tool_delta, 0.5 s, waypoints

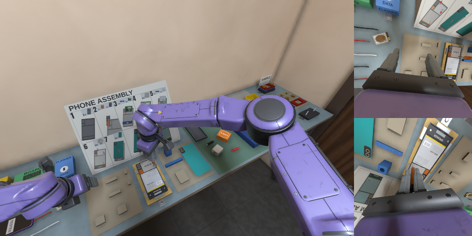R -95 558 398, 0 100 0, -44 0 -90, 11. L -309 541 261, -8 87 48, 89 -15 43, 70. Base. Camera 1451, 0 66 75, 100 0 0

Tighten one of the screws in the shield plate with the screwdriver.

R499500499500500490489 L500500500500500500500 B500500500
